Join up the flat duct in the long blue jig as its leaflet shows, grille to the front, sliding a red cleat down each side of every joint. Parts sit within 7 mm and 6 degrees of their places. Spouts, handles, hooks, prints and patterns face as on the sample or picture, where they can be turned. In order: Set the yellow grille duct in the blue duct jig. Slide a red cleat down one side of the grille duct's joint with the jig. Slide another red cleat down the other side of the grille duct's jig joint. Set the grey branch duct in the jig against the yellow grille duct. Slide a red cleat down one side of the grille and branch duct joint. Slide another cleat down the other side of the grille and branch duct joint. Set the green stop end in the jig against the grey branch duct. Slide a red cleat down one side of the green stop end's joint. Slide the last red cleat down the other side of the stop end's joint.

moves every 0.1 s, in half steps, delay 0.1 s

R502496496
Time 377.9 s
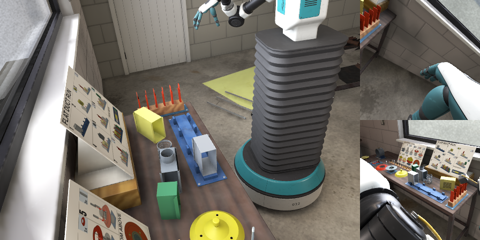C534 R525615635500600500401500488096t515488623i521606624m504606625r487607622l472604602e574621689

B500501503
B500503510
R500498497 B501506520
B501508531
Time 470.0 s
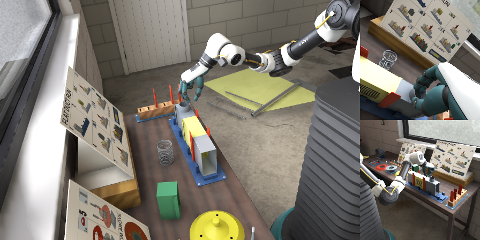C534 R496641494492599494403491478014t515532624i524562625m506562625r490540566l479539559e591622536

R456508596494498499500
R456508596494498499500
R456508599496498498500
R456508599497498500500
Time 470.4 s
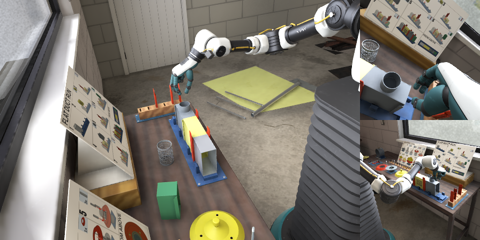C534 R487643514493599490403491477014t515532624i524562625m506562625r490540566l479539559e590609545

R456508599497496500500
R458508595497498500500
R460508588496498498500
R469506568497498500500
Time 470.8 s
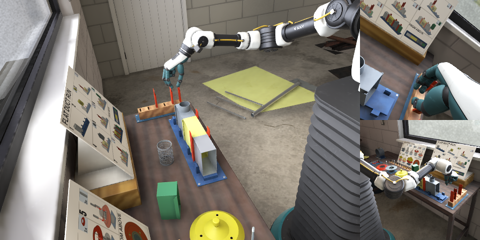C534 R478645534495599487403491476014t515532624i524562625m506562625r490540566l479539559e581608540

R480504546
R491502525
R499498508500500500500
hold
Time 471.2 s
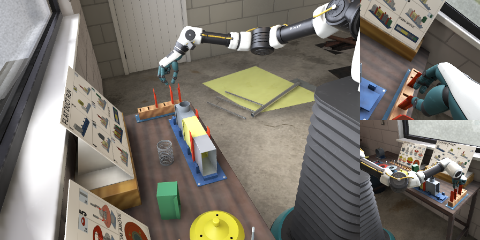C534 R473647543495599485404491475014t515532624i524562625m506562625r490540566l479539559e576607536

hold
hold
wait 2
R506494498
hold
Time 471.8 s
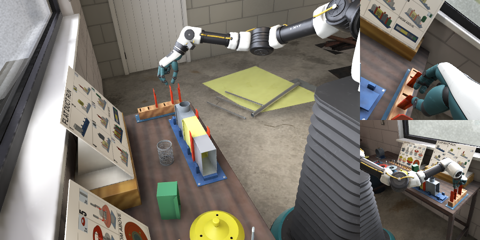C534 R473647543495599485404491475014t515532624i524562625m506562625r490540566l479539559e576607536

hold
hold
R503512500
R503528500
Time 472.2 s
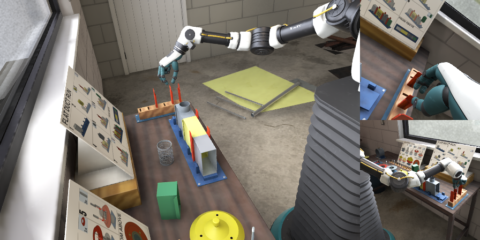C534 R474647543495599485404491475014t515532624i524562625m506562625r490540566l479539559e576607536

R504538499
R504534499
R503520498
hold
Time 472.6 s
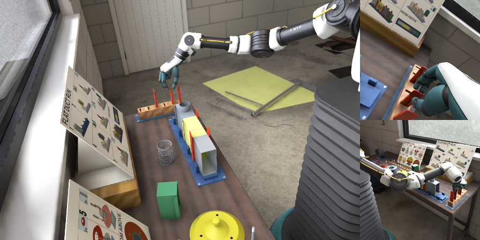C534 R474655543495599485404492475014t515532624i524562625m506562625r490540566l479539559e576609534

R503496498
Rt500505500i500495500m500496500
hold
Rt500505500i500495500m500496500
Rt500505500i500495500m500496500
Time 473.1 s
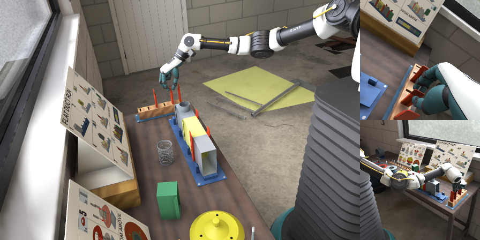C534 R474655543495599485404491475006t515536624i524558625m506558625r490540566l479539559e575609534

Rt500504500i500495500m500496500
Rt500505500i499494500m500496500
Rt500502500i499498500m500496500
Rt500505498i499497498m500499499
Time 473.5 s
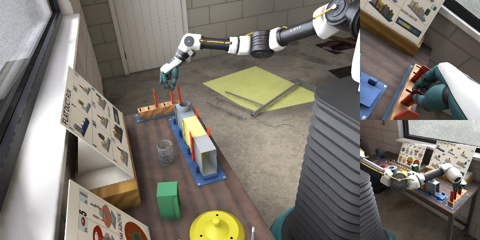C534 R474655543495599485404491475000t515540625i524553626m506554625r490540566l479539559e575609534

Rt501513495i498494497m500496497r500501498l500500498
Rt502520492i498490496m499493496r500500497
Rt502519492i497489496m499492496r500500497l501500497
Rr500500497
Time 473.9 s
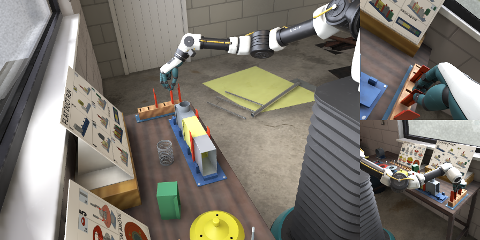C534 R474655543495599485404491475000t515542624i524553626m506554625r490540564l479539558e575609534

R504484499t504528486i496484493m499487493r500500497l501500498
R504466499t506537478i495479489m499482489r500500497l500500498
R503440495r500500497l500500498
R501416489502500499500l500500498
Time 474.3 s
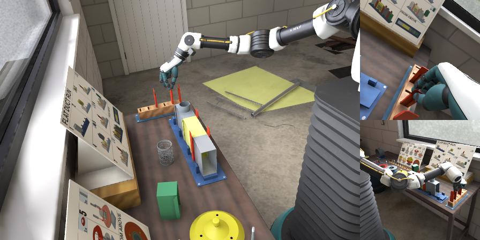C534 R474651543495599485404491475000t515542624i525552625m505553624r491540560l479540555e576608536

R495416465r500501498l500501498
R485436430r499501498l500501498
R477460401
R476470389500500497500
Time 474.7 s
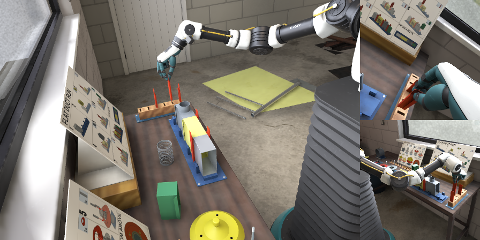C534 R471637534496599486404492475000t515543624i524552625m506553624r490541558l479541552e573608532

R480470388r500501499l500501499
R489468389
R503468391
R517466392500500497500t505537478r500502499
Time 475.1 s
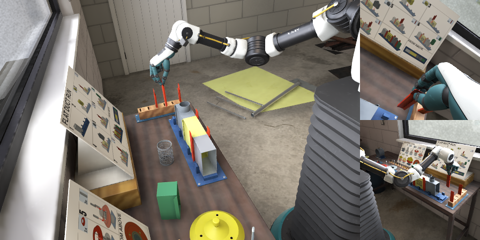C534 R467632512497599486403493475000t515543624i524552625m506553624r490541556l478541551e567614519

R531466394
R542466395
R550468402500498497500
R556470410
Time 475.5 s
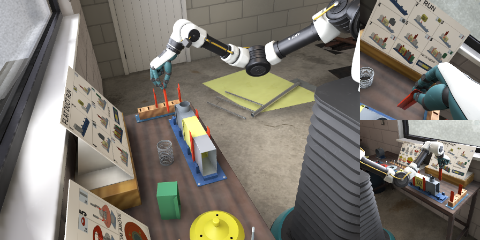C534 R474626491498599486403495475000t515543624i524552625m506553624r490543556l478542551e566621509

R550472425
R540478441
R524486463500500497500
R514492482
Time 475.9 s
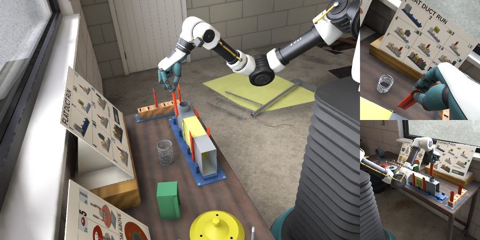C534 R482621477499599487404496474000t515543624i524552625m506553624r490543556l478542551e567625501

hold
hold
hold
hold
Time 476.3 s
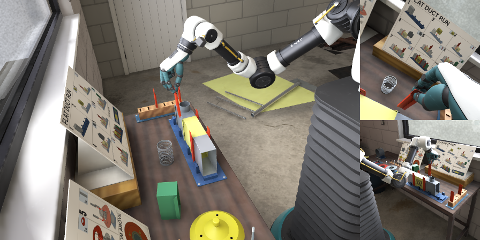C534 R483621475500599487403497474000t515543624i524552625m506553624r490543556l478542551e567625501

R500508497500502503500
R499520498
R502526499
R506520501
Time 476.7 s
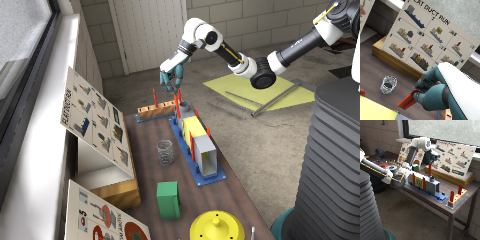C534 R483624475499599486403496475000t515543624i524552625m506553624r490543556l478542551e568627501

R513514500
R517506502
R517500502
R515500503
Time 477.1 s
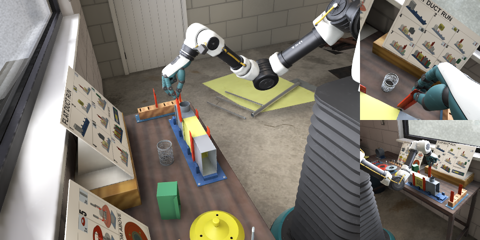C534 R485627476499599486403495475000t515543624i524552625m506553624r490543556l478542551e571628503

R510506500
R504512499
R503516498
R504516499
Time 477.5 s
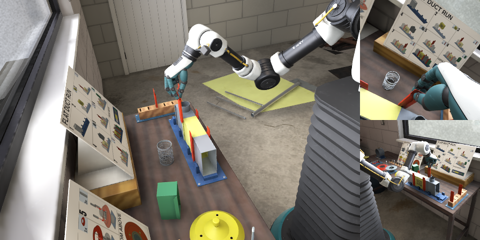C534 R486629476499599486403495475000t515543624i524552625m506553624r490543556l478542551e573629505

R504520499
R502522499
R502518499
hold
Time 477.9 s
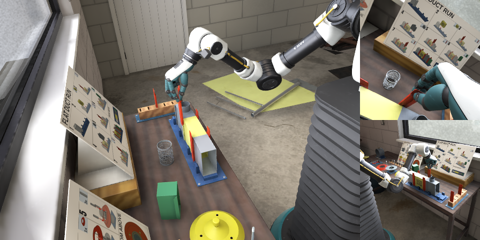C534 R486632476498599486403495475000t515543624i524552625m506553624r490543556l478542551e574631505

hold
hold
R504518499501502502500
R504534499501506504500
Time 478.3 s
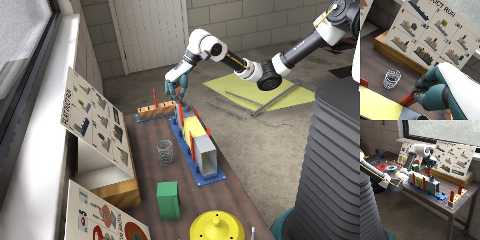C534 R486633476498599486403495475000t515543624i524552625m506553624r490543556l478542551e575631505

R506554498499506506500
R506566498499502506500
R504572499500500503500
R502572499
